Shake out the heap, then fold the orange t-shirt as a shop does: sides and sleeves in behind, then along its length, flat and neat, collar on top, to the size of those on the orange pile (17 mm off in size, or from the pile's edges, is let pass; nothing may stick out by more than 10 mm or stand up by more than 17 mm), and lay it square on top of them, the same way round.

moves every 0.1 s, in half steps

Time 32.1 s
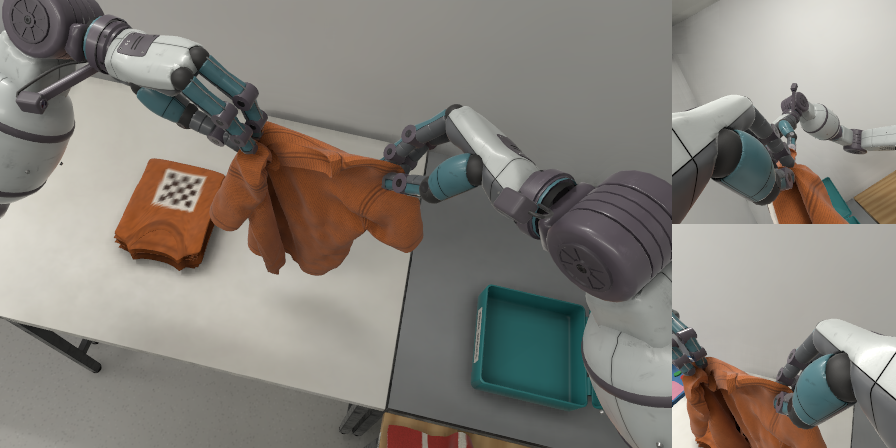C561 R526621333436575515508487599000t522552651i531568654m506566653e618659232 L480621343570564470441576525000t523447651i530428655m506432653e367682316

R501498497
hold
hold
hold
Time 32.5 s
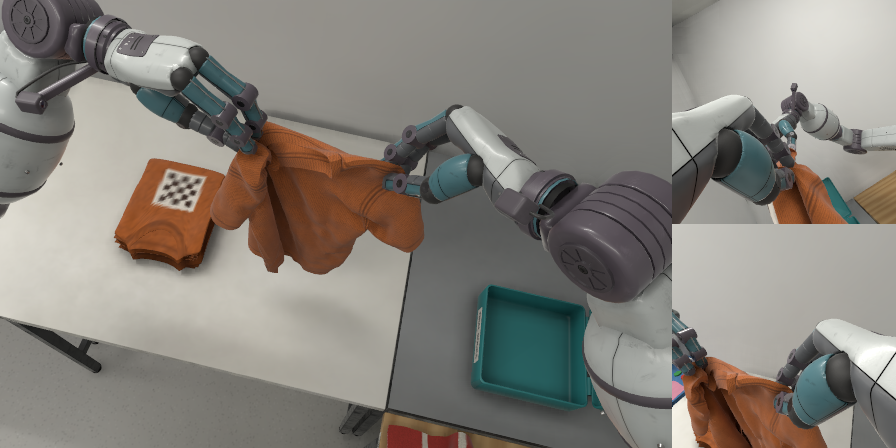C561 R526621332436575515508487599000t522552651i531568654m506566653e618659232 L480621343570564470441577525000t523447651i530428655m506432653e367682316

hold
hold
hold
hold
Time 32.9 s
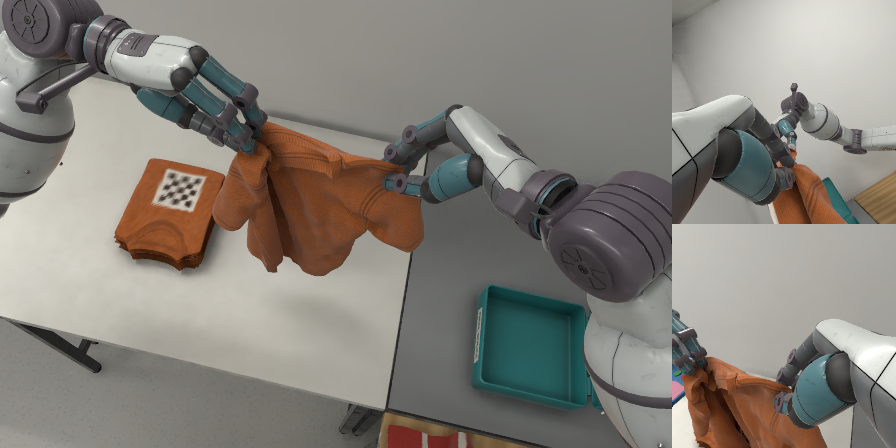C561 R526621332436575515508487599000t522552651i531568654m506566653e618659232 L480621343570564470441577525000t523447651i530428655m506432653e367682316

hold
hold
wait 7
R500498500 L500502500
R495494504501502497500 L500506500
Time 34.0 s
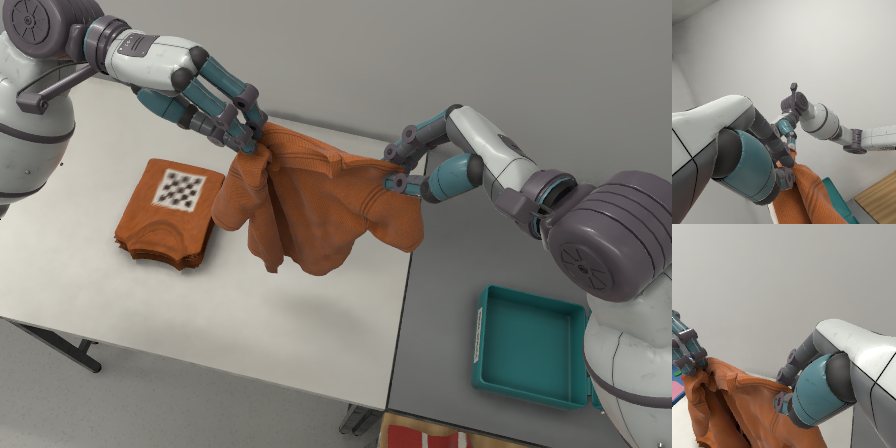C561 R526620333436575515508487599000t522552651i531568654m506566653e618659232 L480621343570564470441576525000t523447651i530428655m506432653e367682316

R489488505502502493500 L501512502
R484482509503502491500 L501516504
R481480512503502491500 L503518503
R479478513503502491500 L505520503
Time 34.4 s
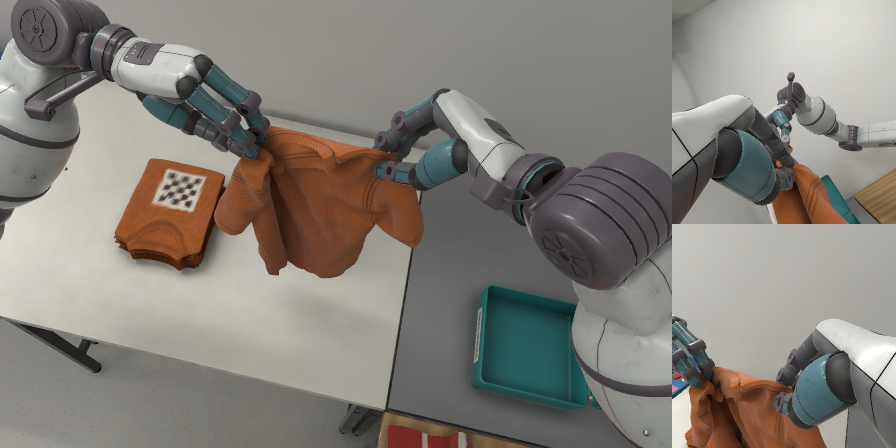C561 R523617335442579518508484598000t522552651i531568654m506566653e616655237 L481625344570564470441577525000t523447651i530428655m506432653e367684316

R476474512505502490500 L505524503
R476474512505502488500 L505524503
R475474514505502488500 L503524503e495514497
R475474514505504488500 L504524505e492512496
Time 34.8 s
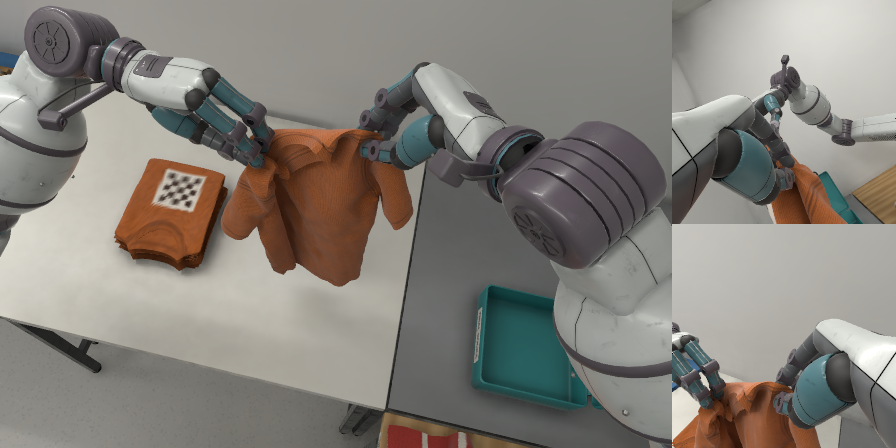C561 R518611338449583521508480598000t522552651i531568654m506566653e612649244 L482630345570564470441577525000t523447651i530428655m506432653e367688315

R476476512503504489500 L506524505
R478478511503502489500 L505520503
R482480510503502489500 L504518501
R485482507503502491500 L503516501
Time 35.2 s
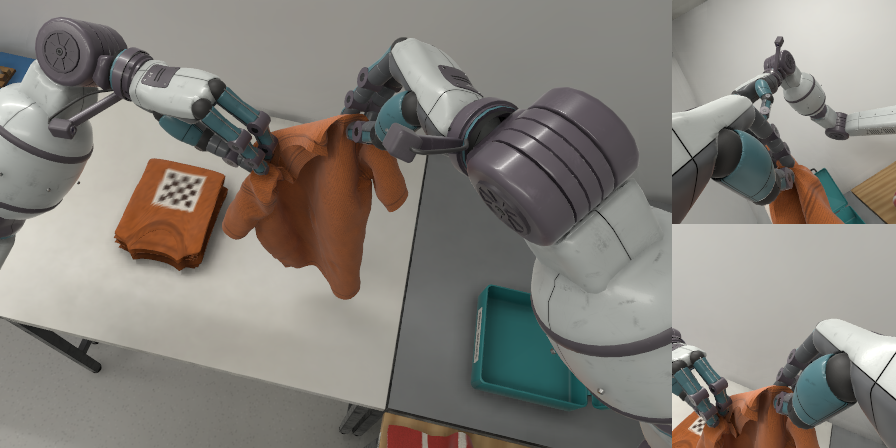C561 R514607340455586523508478597000t522552651i531568654m506566653e608642249 L483634345570564470441577525000t523447651i530428655m506432653e367690315

R487486504504500492500e487488519 L501514502t501484494i499516494m500504498
R490490503502500493500 L500510500500498500500t500489496i499513495m500502499
R492492502500500494500 L500508500t500491497i499512496
R492492500500500494500 L498506501501498502500t499495498i499509497m500500499
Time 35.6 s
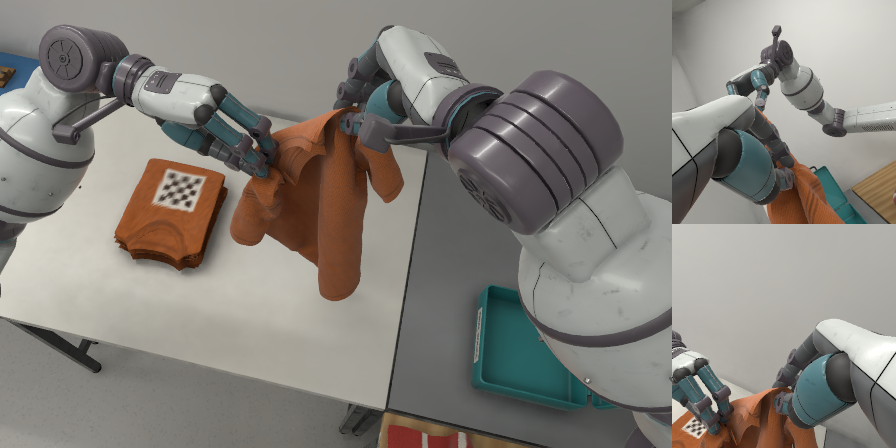C561 R512605341461589525507476597000t522552651i531568654m506566653e605640253 L483637345570564470440576525000t523447651i530428655m506432653e366692315

R494492500500500494500 L496504501501496502500t499503501i500504499m500498501
R494492500501500496500 L496502499499494503500t498512502i500497500m500493502
R494494500501500496500 L494504500497494503500t499509502i500499500m500496501
R496494501501500496500 L494504500497494505500t499511501i500495500m500494500
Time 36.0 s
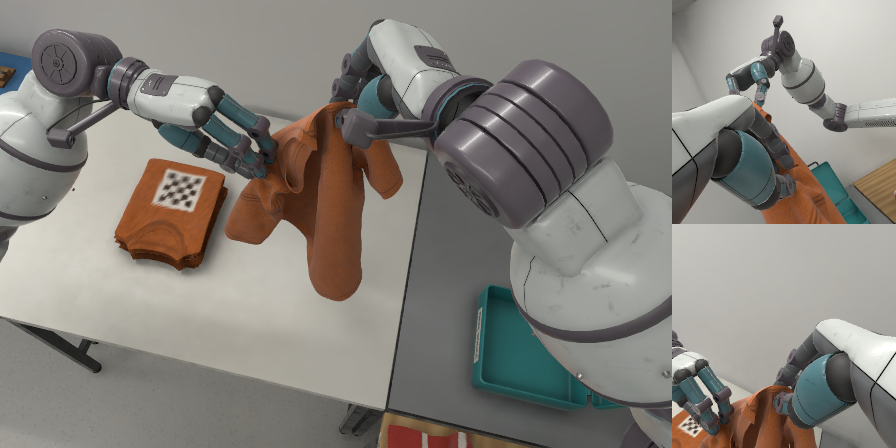C561 R511604341464590525506476597000t522552651i531568654m506566653e603637254 L482638345570566472438575521010t521457653i530427655m506426654e364692314

R496494501501500496500 L494504502499494504500t500503501i500499500m500498500
L494502502497494503500t500504500i500496500m500496500
R498498501499500498500 L494502500494494502500t500501500i500498500m500499500
R498500501 L492504500494494502500t500504500i500495500m500496500
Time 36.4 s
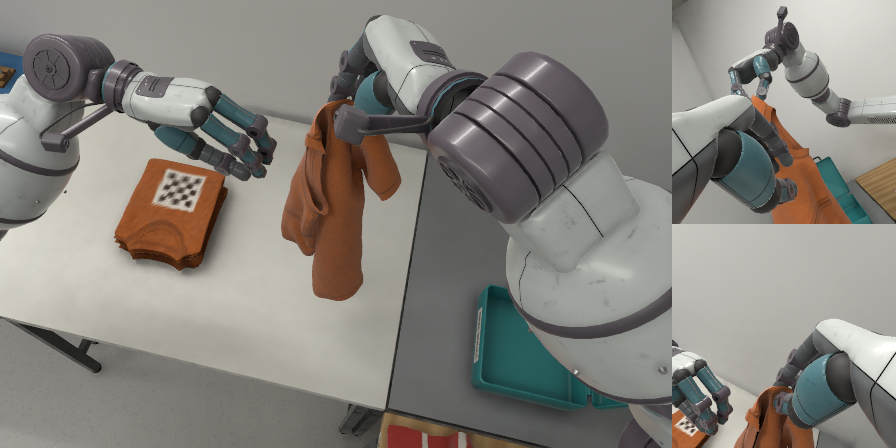C561 R510603341466591525505476597000t522552651i531568654m506566653e602636255 L481638346570567474435574516018t521461653i530423655m506423654e360692313

R496500501499500498500 L492504502492494502500t500501500i500499500m500499500
R496500501 L491506505490494503500t500504500i500496500m500496500
L487506506488492502500t500501500i500499500m500499500e474500491
R498500501 L485506507484490501500t500505500i500495500m500496500
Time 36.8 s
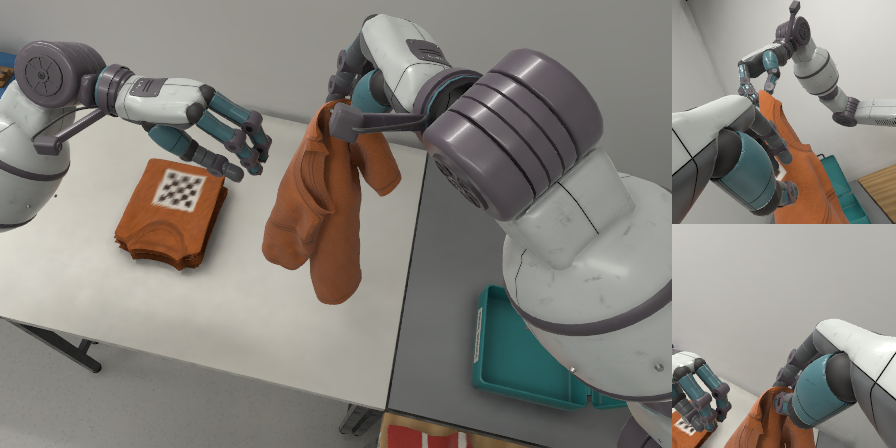C561 R510603341467591525505476597000t522552651i531568654m506566653e602635255 L478640347570566472433574506024t521464653i530420655m506419654e356692311

L483504507482490502500t501501500i500499500m500499500
R496498501501500497500 L481506508482488502500t501504500i500496500m500496500
L481506508480488502500t500501500i500499500m500499500
R496500501 L481506508477488501500t500505500i500496500m500496500
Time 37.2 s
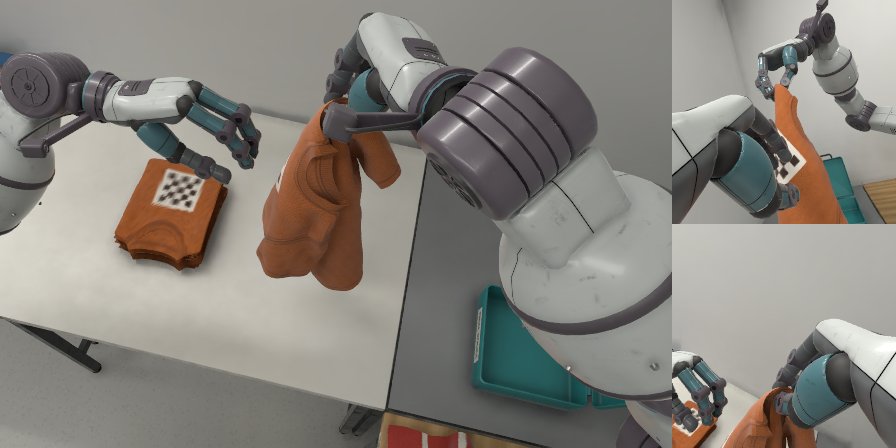C561 R509603342467591525505475597000t522552651i531568654m506566653e601635256 L474640348572562468432573489030t521467653i530417655m506416654e350693309

R499500503 L480506510475486501500t500501500i500499500m500499500
L478508511473484502500t500504500i500496500m500496500e458498480
R499500503 L478506511473484500500t500501500i500499500m500499500e456494478
R498500501499500498500 L476506512473484500500t500503500i500497500m500497500
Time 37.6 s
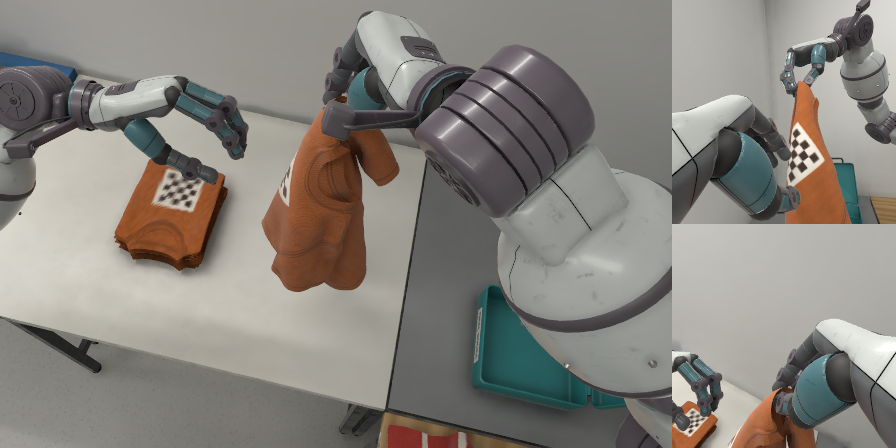C561 R509603342468591525505475597000t522552651i531568654m506566653e601635256 L470642351575556465434568467037t521470653i530413655m506413654e341693305

R499500503 L476508512471484501500t500501500i500499500m500499500
L476506512471484501500t500502500i500498500m500498500
R499500503 L476506512471484503500
L476506512471484503500t500502500
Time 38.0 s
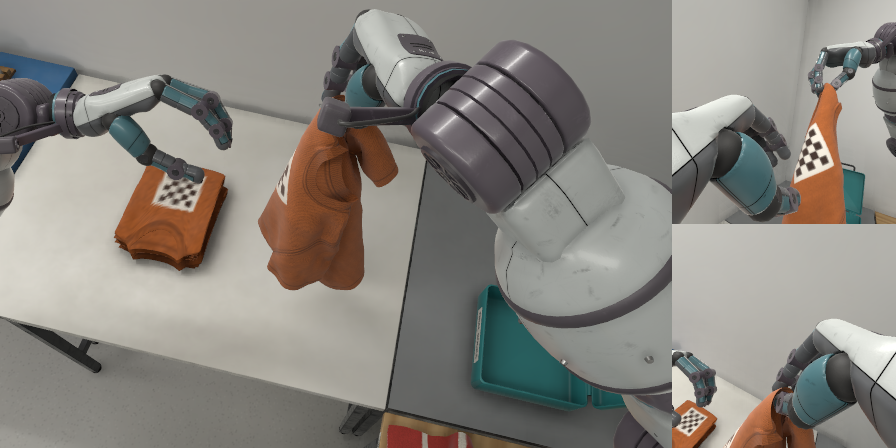C561 R509603343468592525505475597000t522552651i531568654m506566653e601634256 L465643353579549462439557445040t521472653i530412655m506411654e333692300

R501500502 L476508512471484501500i500499500
R501500502 L474508510471482501500e458476473
R499500503 L474506512471482501500t500501500i500499500m500499500e455470470
L476504510471484501500e459472471
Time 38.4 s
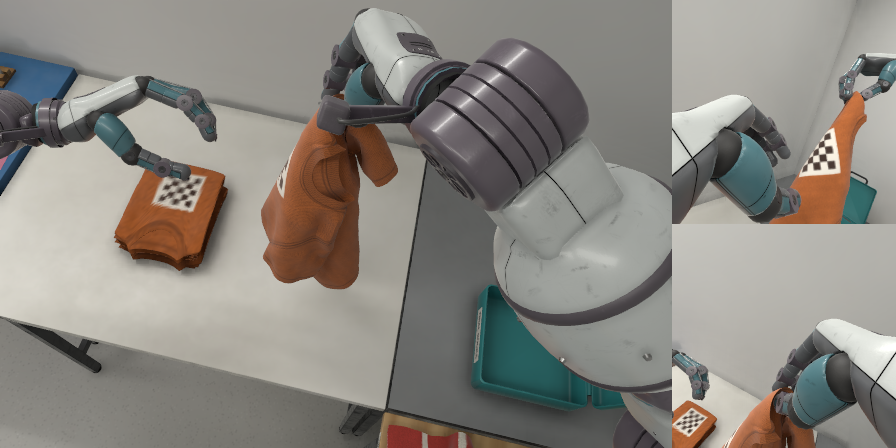C561 R509603343468591525505475597000t522552651i531568654m506566653e601634257 L460644355583542463446544429042t521473653i530411655m506411655e324687294

R499500503499500498500 L478506509471484501500e464472473
L480504508473484502500e469468476
L480506510473486502500e469468474
R501498502 L480504510475486501500
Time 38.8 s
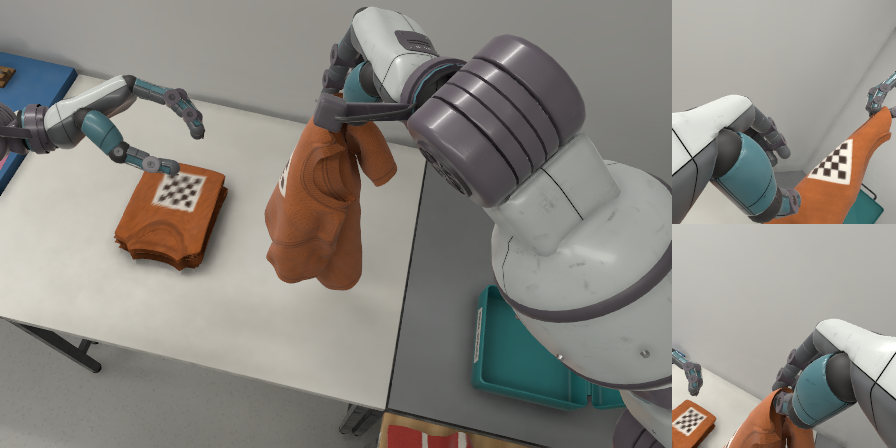C561 R508603343469592525505476597000t522552651i531568654m506566653e600634257 L455645358587533464455525414043t521473653i530410655m506410655e317681288

L480506508478486503500
R499500503 L481504506478488503500
L483504507480488502500t500501500i500499500m500499500
L485504507482490502500
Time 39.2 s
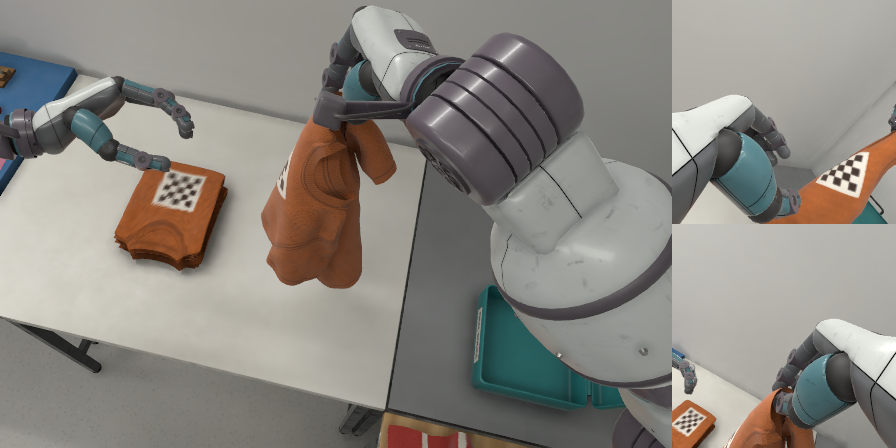C561 R508603344469592525505476597000t522552651i531568654m506566653e600634257 L451646360590528468464510407044t521474653i530410655m506410655e312675284

L487504506484490501500
R501498502 L491504505486492502500
L490502503490494501500
L494502502494496500500
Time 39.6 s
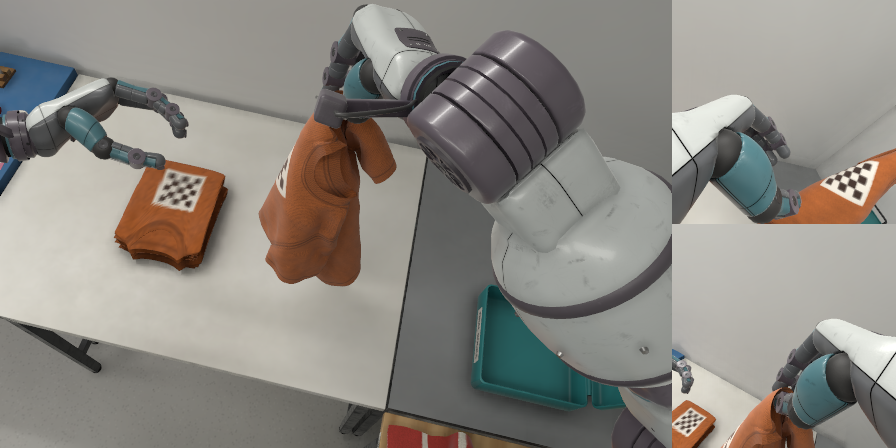C561 R508603344469592525505476597000t522552651i531568654m506566653e600634257 L449646361592526470469501405044t521474653i530409655m506409655e310672281

R498500501 L498500501498498501500
hold
L500500500
hold
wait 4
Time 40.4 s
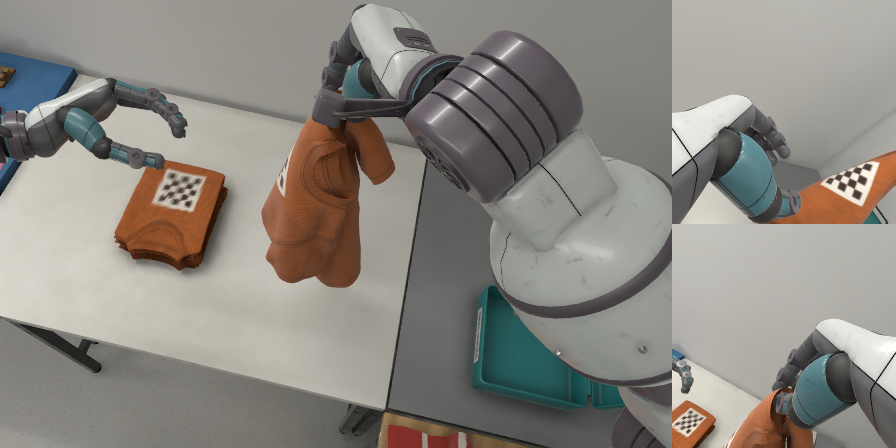C561 R508603344469592525505476597000t522552651i531568654m506566653e600633257 L449646361592526470469500405044t521474653i530409655m506409655e309671281

hold
hold
R504500501498506501500 L507502496500496500500
R509502501496512501500 L512506490500492500500
R509502503494514502500 L517506486499490503500
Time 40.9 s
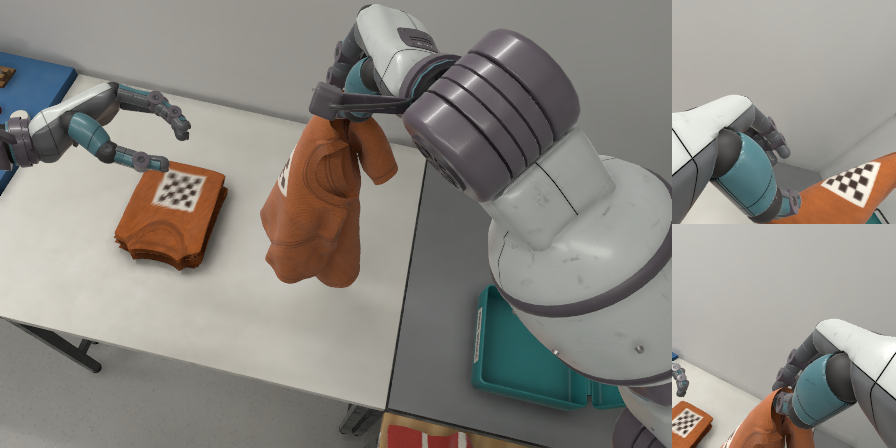C561 R509603345469592525509477597000t522552651i531568654m506566653e600633257 L450647360593526473472500404044t521474653i530409655m506409655e308669280

R509502503492516502500e490492509 L518508484499490503500
R512502505490518503500 L520508483501488502500e493456485
R513504508490520501500e495492504 L520510483501488502500e492446481
R514502506490522501500e489486505 L521508481501486502500
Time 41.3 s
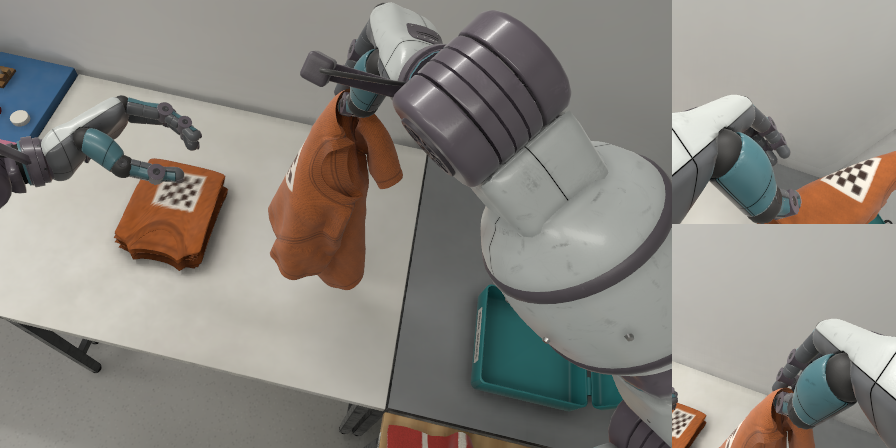C561 R512604346470593522522484596000t522552651i531568654m506566653e598631259 L455649357594527480480500402045t521474653i530409655m506409655e307660277

R514504506490522503500 L523512480499486503500
R514502506490522503500 L523510480501486502500
R514504506490522501500 L523512480501486502500i500501500m500501500e505450488
R514504506488522502500 L524512478499486503500
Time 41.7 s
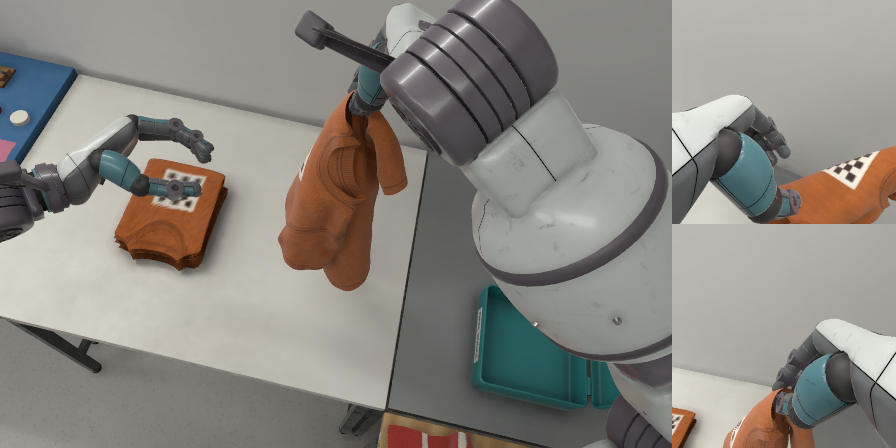C561 R516605347472594520540493591000t522552651i531568654m506566653e596628260 L460652353596528492492500400044t521474653i530410655m506410655e308647274

R515502508489524504500 L527512479499484503500
R518504509489526504500e487470493 L529512478499482503500
R518506511488528502500e485460486 L529512478500482500500t501499500
R519502507486528502500e483458486 L530512476500482500500
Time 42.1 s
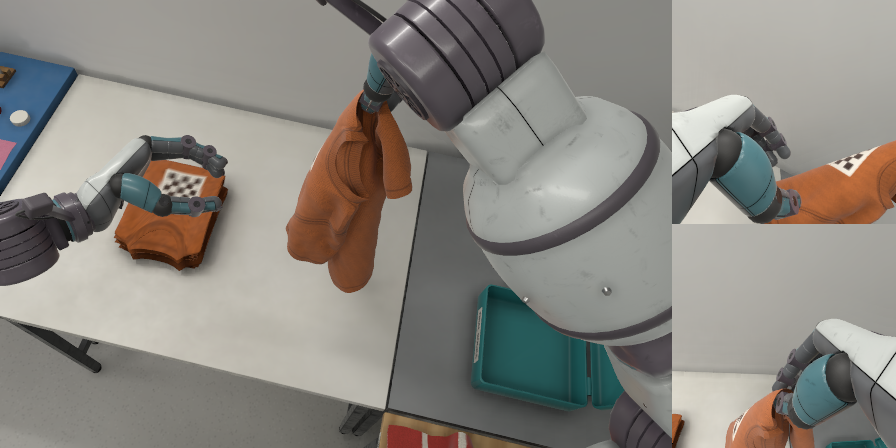C561 R519606349472595516557503582000t522552651i531568654m506566653e593622259 L466654348596529504505499400043t521474653i530410655m506410655e310652278

R519504507487528504500e483462486 L532514475501482502500
R519504509489528504500e483462486 L532512475501482502500
R522504510488528502500e481462487 L532514475499482503500
R519504509486526502500e477460488 L532512475499482503500
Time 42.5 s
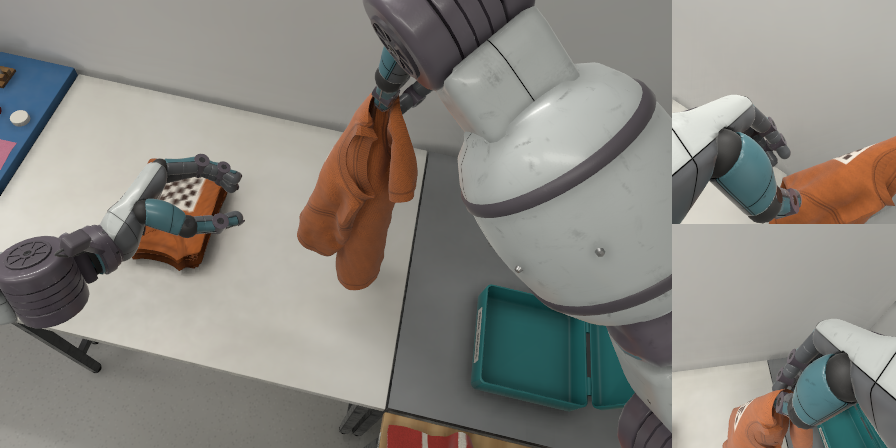C561 R524607351472595512573512567000t522552651i531568654m506566653e589614256 L473657344594531517518499402043t522473653i530410655m506410655e316655285

R519504509487528504500e476462489 L532516475499482503500
R519504509489528504500e476462489 L532516475501482502500
R519504507488526502500e474462491 L533514477501482502500i500501500m500501500e555518548
R519504507488526502500e474464491 L533514477499482503500e560534552
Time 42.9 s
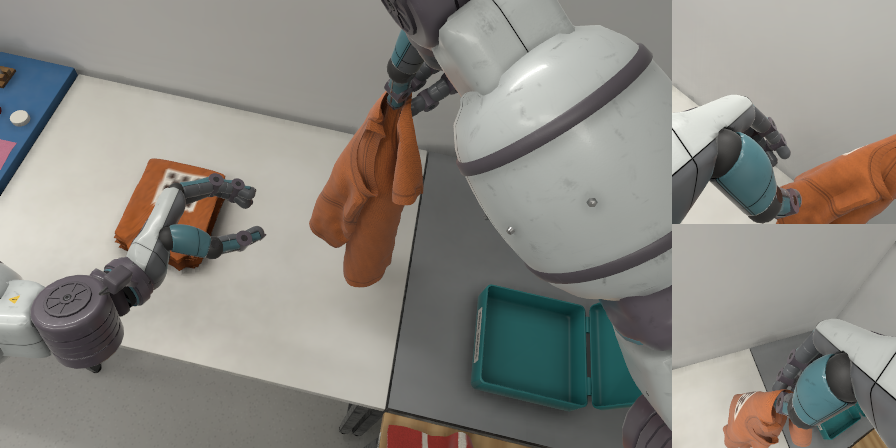C561 R528608352472595509584521550000t522552651i531568654m506566653e584606254 L479660339590531530532500405042t522473653i530411655m506411655e326656294

R518504509489526504500e472464492 L531516480499484503500e564538551
R518504509489524504500e470466492 L529514478499484503500e565538549
R517502507489524504500e470466492 L529514478499484503500e569538548
R516502505490522503500e473474500 L529514480501484502500t500499500e572540544
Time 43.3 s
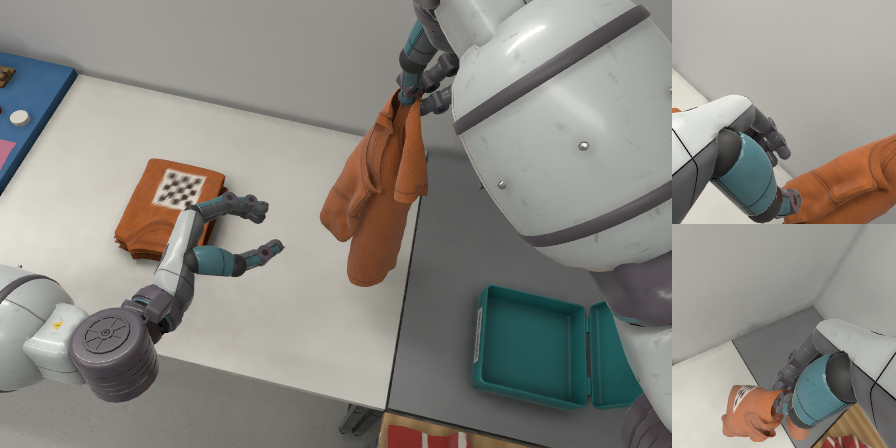C561 R531609354470595506591527531000t522552651i531568654m506566653e578598252 L485662335585533540543499410042t522473653i530411655m506411654e339664304

R516502505490522501500 L528512483501486502500e573540540
R514506506490520501500 L526514483499486503500e568534536
R513504508492518502500 L524512484499488503500e566526530
R513504507492516502500 L522512485499490503500e558522524
